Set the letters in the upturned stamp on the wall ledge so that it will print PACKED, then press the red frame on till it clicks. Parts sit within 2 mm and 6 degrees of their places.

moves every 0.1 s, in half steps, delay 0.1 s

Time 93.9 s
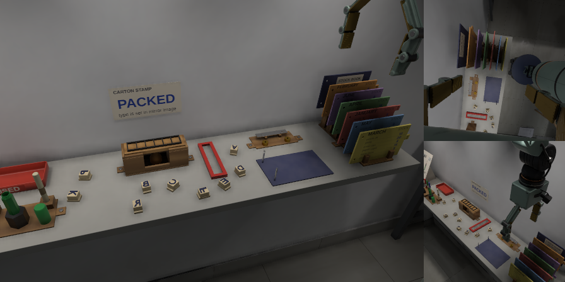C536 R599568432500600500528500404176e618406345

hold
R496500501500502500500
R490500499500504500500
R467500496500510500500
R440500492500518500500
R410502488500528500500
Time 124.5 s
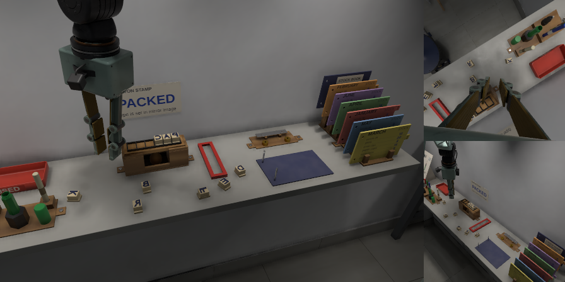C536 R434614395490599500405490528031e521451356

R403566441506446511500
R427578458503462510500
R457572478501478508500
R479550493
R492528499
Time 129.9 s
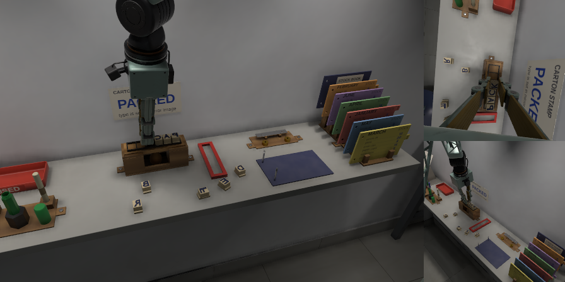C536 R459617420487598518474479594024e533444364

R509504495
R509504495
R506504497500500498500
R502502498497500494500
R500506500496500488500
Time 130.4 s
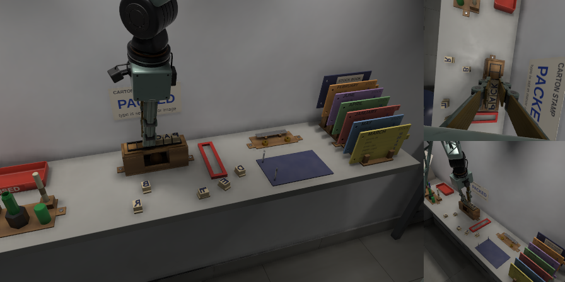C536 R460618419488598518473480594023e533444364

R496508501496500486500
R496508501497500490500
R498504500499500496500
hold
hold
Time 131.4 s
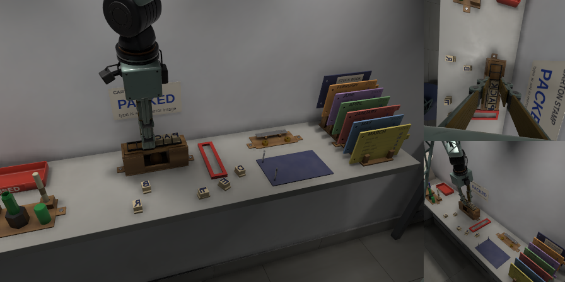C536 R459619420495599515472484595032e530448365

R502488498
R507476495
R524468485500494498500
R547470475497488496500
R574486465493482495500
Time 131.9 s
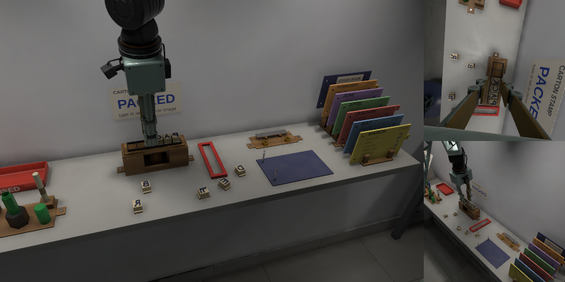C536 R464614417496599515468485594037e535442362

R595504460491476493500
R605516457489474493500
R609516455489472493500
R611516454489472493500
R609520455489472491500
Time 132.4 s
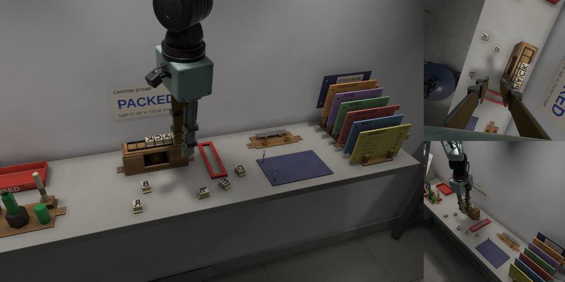C536 R490616406496600507446492584037e547434361

R603532457489474491500
R588546464489478493500
R561558475493486495500
R535560487495492495500
R511548494
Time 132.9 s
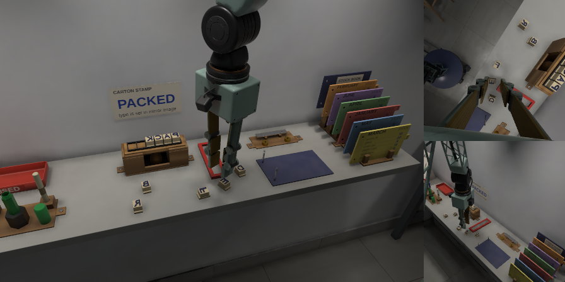C536 R509626398498600501433498574037e550434365

R504528499
R500510500
hold
R500500500
hold
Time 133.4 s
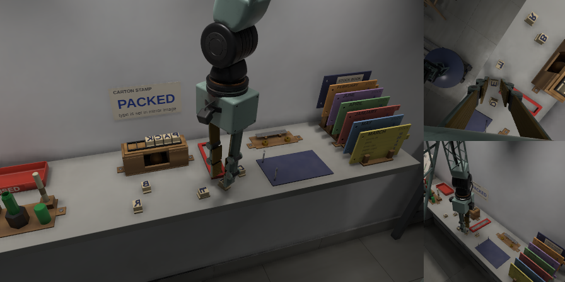C536 R510632398500600500433500574037e545438369

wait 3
R500510500500498500500
R500522500
R498528500
R500526500
R500518500
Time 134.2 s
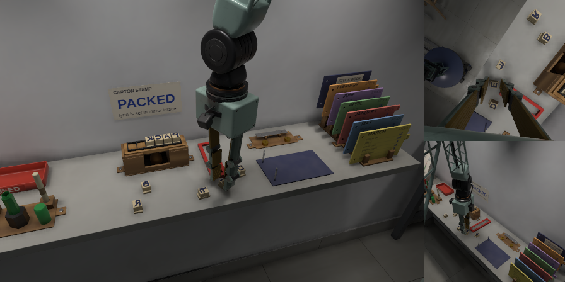C536 R510635398500600500432500573037e543441371

R500508500500498502463
R500500500
hold
hold
hold
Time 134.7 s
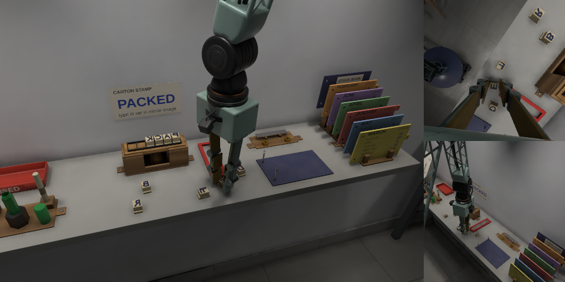C536 R510638398500600500431499573023e542442372

hold
R500498500
R498488500
R494472501500502500500
R477440509500506500500
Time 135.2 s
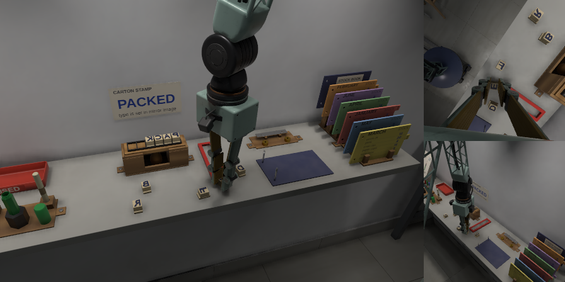C536 R510636398500600500431499573023e542442372

R454412519500512500500
R423402529500518502500
R402414536501522504500
R390440540499524504500
R386460540499526506500
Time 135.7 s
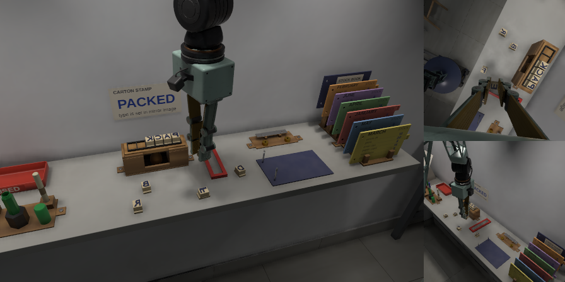C536 R493615404498600501443498582023e549433363

R387472542501526508500
R386474540503526510500
R388474540503524510500
R392476539501524510500
R410484535501520508500
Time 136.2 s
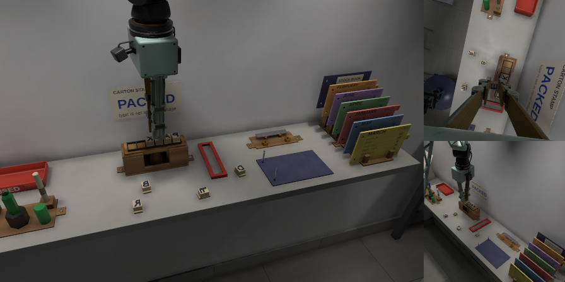C536 R464607414495600502463497593023e540440364

R433498526501516508500
R460524514
R483542506
R494542503
R498528500
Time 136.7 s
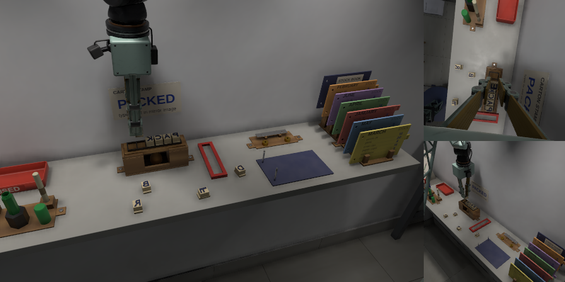C536 R452611419493600502472496596023e532447368

R498512500
hold
hold
hold
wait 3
R500510500
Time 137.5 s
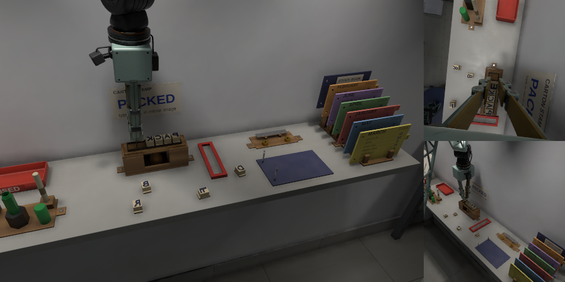C536 R452613419492600503472495596023e531449368

R500518500
R500522500
R500518500
R502514500
R502510498
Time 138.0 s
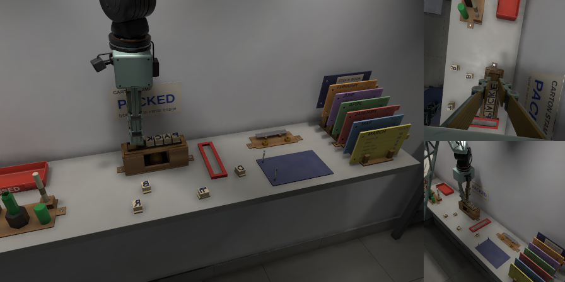C536 R452617419492600502472495596023e529451369

R506504497
R507504495
R509504495500502500500
R506504497
R502504498497500494500
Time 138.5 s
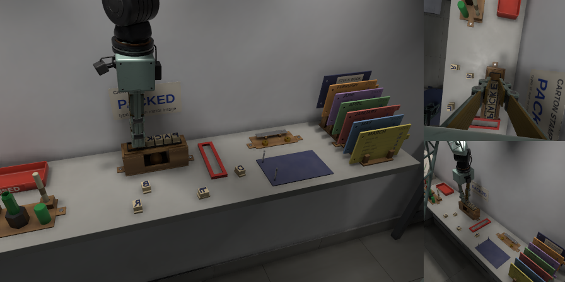C536 R453618418491600503472494596023e530450369

R500506500496500488500
R498508500496500486500
R498508500497500490500
R498506500
hold
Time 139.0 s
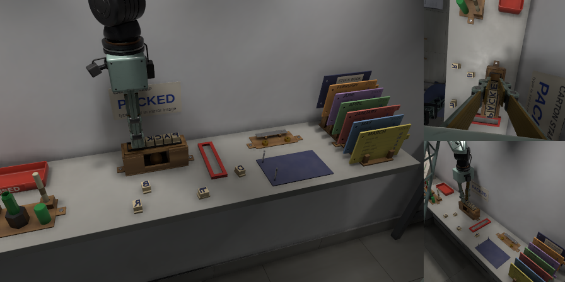C536 R452619419500600500472500596023e525455371

hold
R500502500500500500514
hold
hold
hold
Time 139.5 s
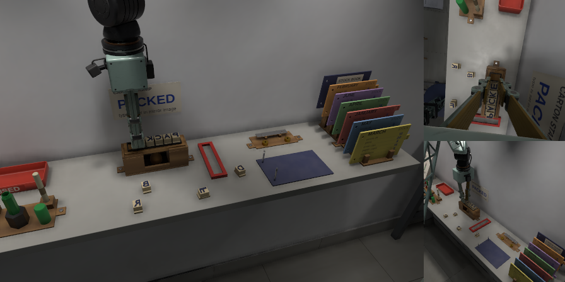C536 R452619419500600500472500596029e525455371

hold
hold
R500492500
R502480500
R516468498
R540462496500498500500
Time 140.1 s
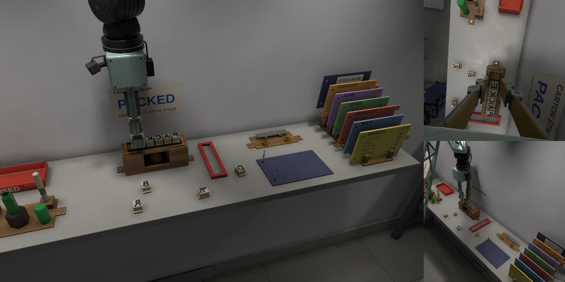C536 R453616418500600500472500596037e527453370

R570468494500494500500
R598482490500492500500
R613496488498492498500
R621500487498492498500
R624500489497490496500
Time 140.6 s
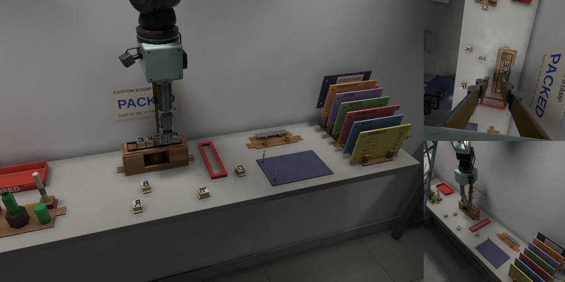C536 R478612416498600501466499594037e542440368

R624500489499490496500
R622504489499492496500
R621514487499492494500
R617534488499490494500
R608558489499490494500
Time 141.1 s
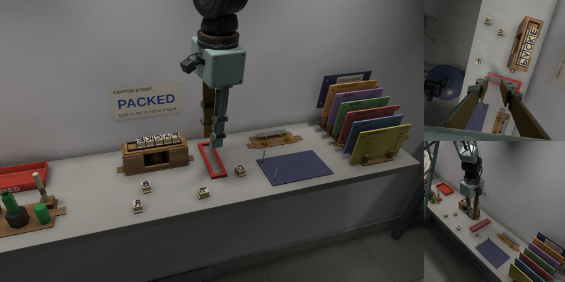C536 R509615413498600501458498591037e557431369

R588574492
R554576497499498496500
R524560497499498496500
R508538499
R502516500
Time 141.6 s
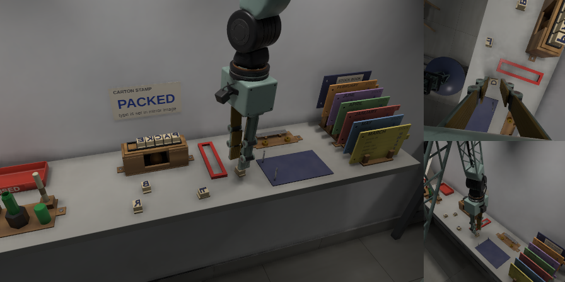C536 R522631412499600500455500589037e555438379

hold
R500502500
hold
hold
hold
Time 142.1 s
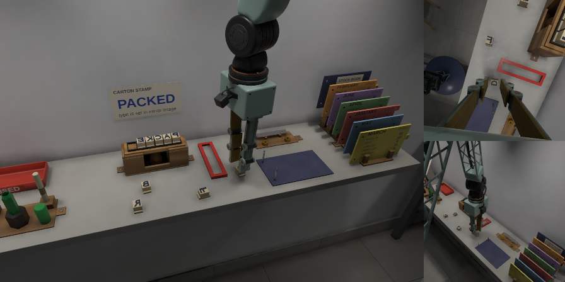C536 R522632412500600500455500589037e554439379

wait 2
R498510500
R498522500500502500500
R500528500
R502526500
R500516500
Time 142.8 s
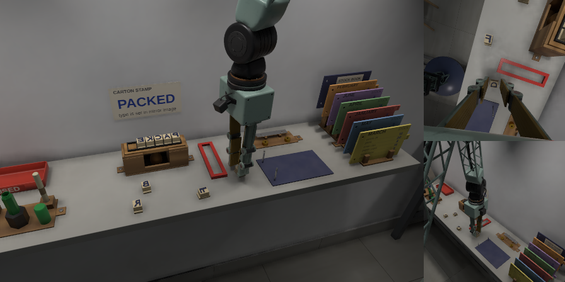C536 R522637412500600500456500590037e551442382

R498508500500500500463
hold
hold
hold
hold
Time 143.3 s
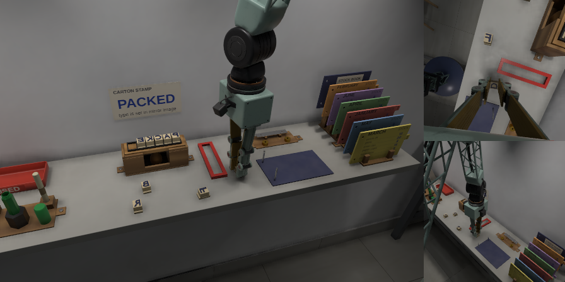C536 R522638412500600500456500590023e551443382

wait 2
R500492500
R496478501
R482450502
R462428503500502502500
R434412503500504502500
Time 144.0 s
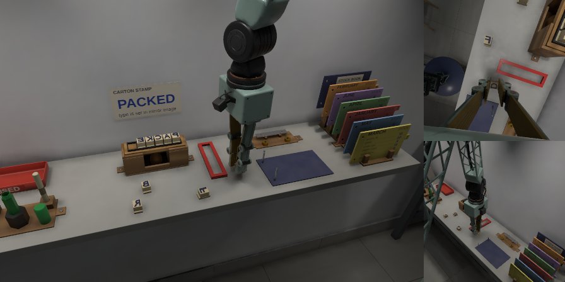C536 R521633412500600501456499590023e553439379

R410412506500506502500
R394428507498508502500
R390452507499508504500
R388474508499506506500
R388486508501506508500
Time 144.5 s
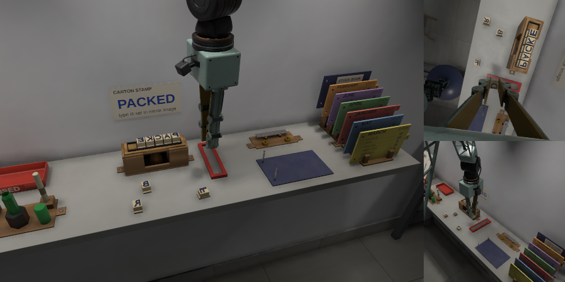C536 R499613414499600501461499592023e552434368

R388492510501508508500
R388492508501508508500
R390490507501508508500
R388492508501506508500
R394490507501506508500
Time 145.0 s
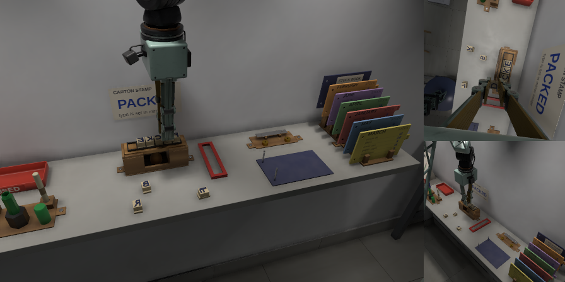C536 R470610416496600501467497594023e540441367

R400494508501506508500
R424496507501506508500
R448500505
R474512502
R488524500
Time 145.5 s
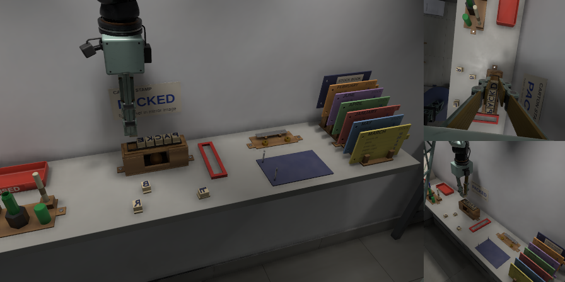C536 R448608417493600502472496596023e530448366

R498528500
R500520500
R500510500
hold
hold
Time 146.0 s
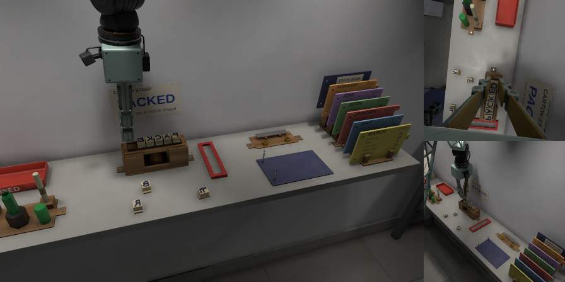C536 R447613417492600502472496596023e528451368

hold
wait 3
R500510500
R498518500
R498522500
R500518500
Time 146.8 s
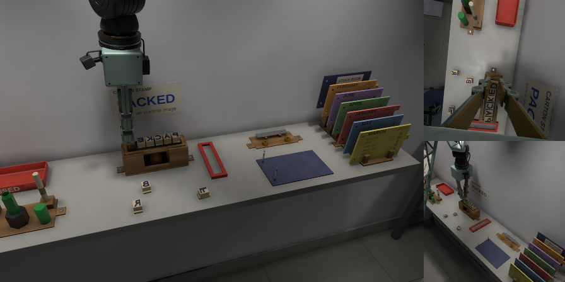C536 R447615418492600502472496596023e527452368

R502512500502500502500
R502508498
R503504495
R507504495
R509504495
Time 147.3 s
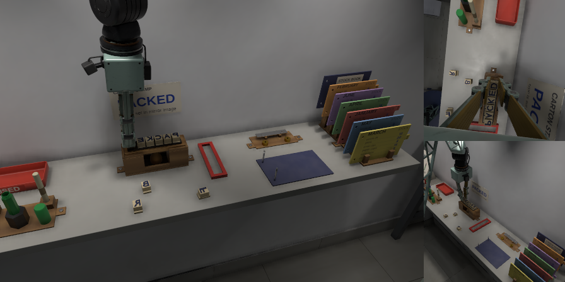C536 R447618417491600503472494596023e527452368

R508506497
R502504498497500494500
R500506500496500488500
R496508501496500486500
R496508501497500490500
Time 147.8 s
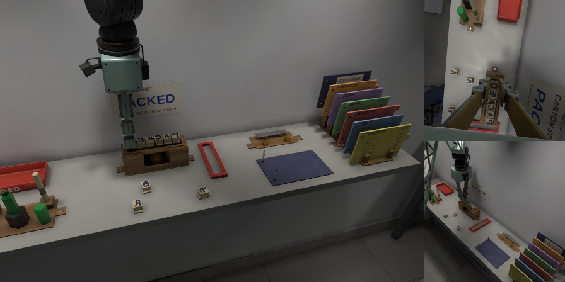C536 R447618417496600501472498596023e525454369

R498506500497500496500
hold
hold
R500502500500500500514
hold
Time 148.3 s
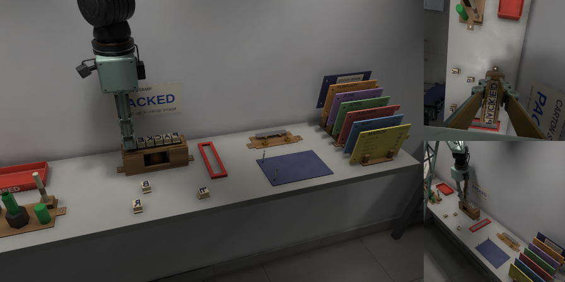C536 R447619417499600500472500596023e523457370

hold
hold
R500496500500500500524
R502486502
R506474501500496500500
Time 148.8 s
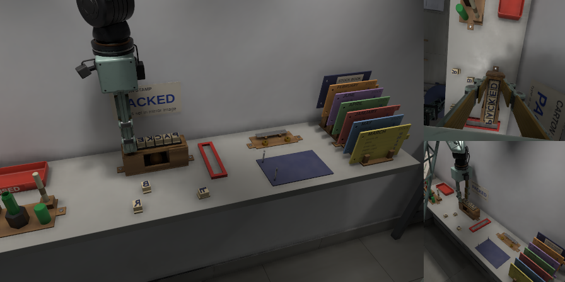C536 R447619417500600500472500596053e522457370

R527464504500480500500
R550464509500460500500
R575476514500442500500
R585490516500432500500
R593500517500428498500
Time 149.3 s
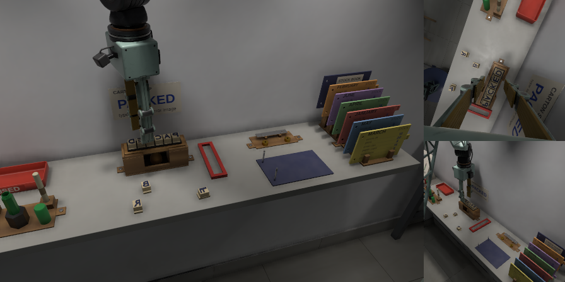C536 R459612419499600500443499582061e530449369

R593500517499428496500
R593500515499428496500
R593500515499428496500
R593500515500428498500
R591504518502428498500
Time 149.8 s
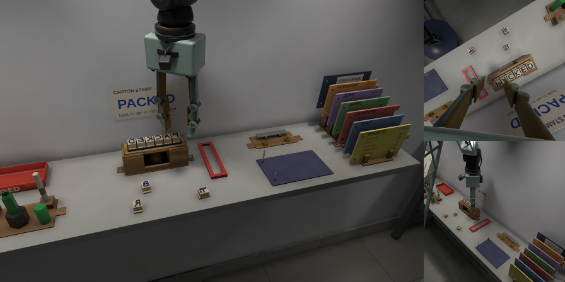C536 R483612423498600500404499529061e544441372

R591514516501428496500
R585526514501434496500
R562550512499454496500
R535572507499474496500
R510580503499490496500
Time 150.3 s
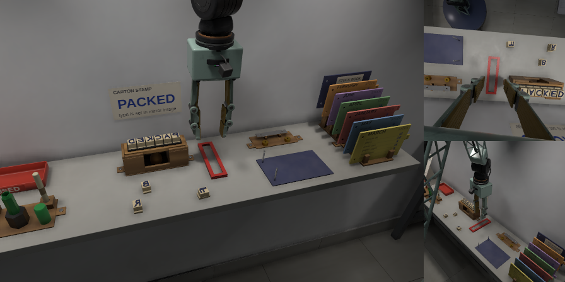C536 R503622427498600500403498475061e552440380

R502570500
R500544500502500498500
R500524498
R500506498
hold
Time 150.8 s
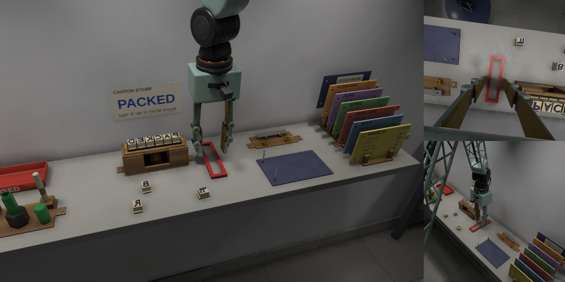C536 R504632427500600500404500473061e546447384

hold
hold
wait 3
R500514502
R500526500
R500534500
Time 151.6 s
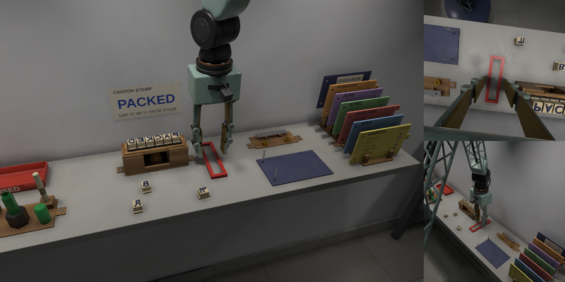C536 R504634427500600500404500473061e546447385

R500530500
R500518500
R500510500500500500460
R500502500500500500460
R500500500500500500460
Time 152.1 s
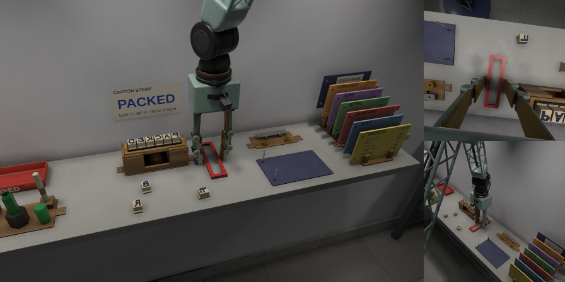C536 R504639427500600500404500473060e543451388

R500500500500500502460
R500498500500500502490
R500500500500500500490
R500498500500500500490
R500490500
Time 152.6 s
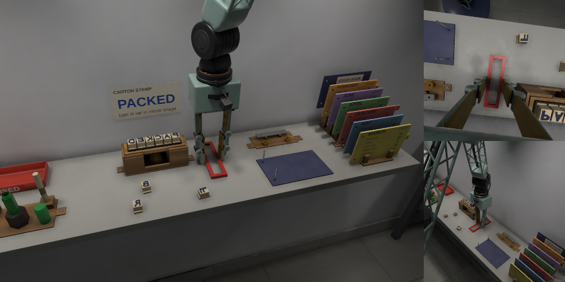C536 R503639427500600500404500474046e543451388

R500474500
R498444498
R496420499500506498500
R482404499500522498500
R463410497500540498500
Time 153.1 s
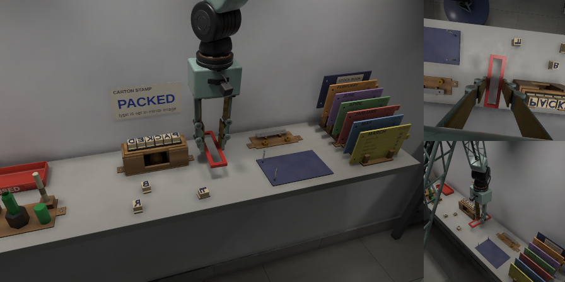C536 R502624427499600501402499480046e550442380

R445430494498558498500
R434452491498570498500
R428474492498576500500
R430488490500576502500
R430500492500576502500
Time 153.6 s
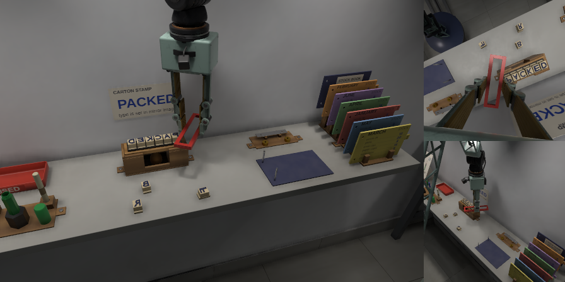C536 R486612425501600500408501540046e546440373

R430502492500576502500
R430502492500576502500
R430500490501574504500
R428502490501576504500
R442502492501562504500
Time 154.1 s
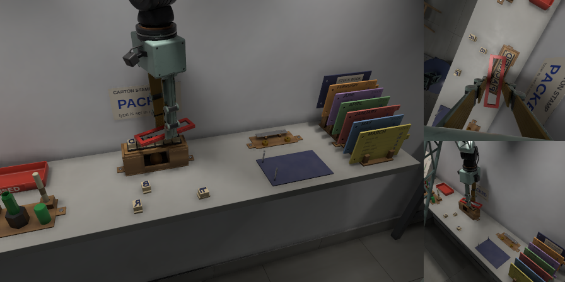C536 R470612423501600500448501586046e538445372

R465504495500538502500
R486508498501518504500
R496514501
R500512500
R500506500
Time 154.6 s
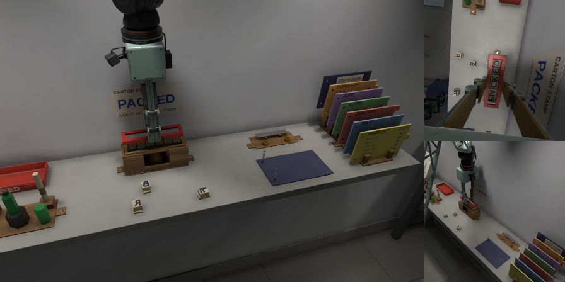C536 R463615422500600500472500596046e533449372

hold
R500500500
hold
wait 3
R502504500
R504508501500500498500
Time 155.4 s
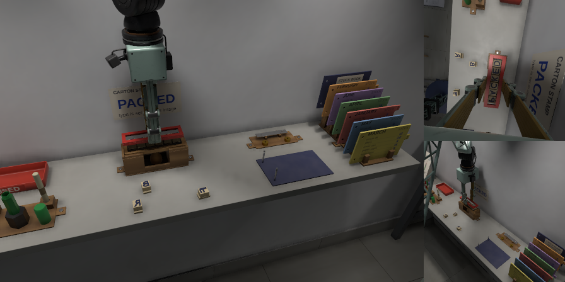C536 R463615422500600500472500596046e533449372

R502512502
R500512500
R500510498502500500500
R500510498504498501500
R500508498506498501500
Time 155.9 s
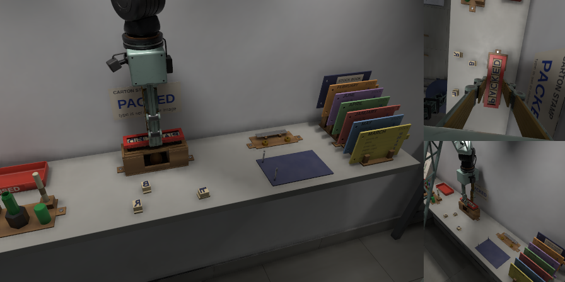C536 R463618422500600501472500596046e531450372

R500508498508500501500
R500506500
R502506500
R502504502
R500504502498500498500
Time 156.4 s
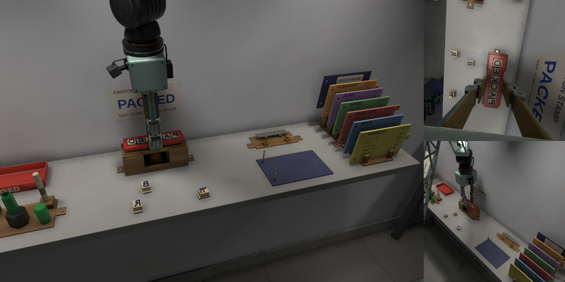C536 R464620422500600505472495596046e531450371

R498504502496500499500
R500506502494500499500
hold
hold
hold
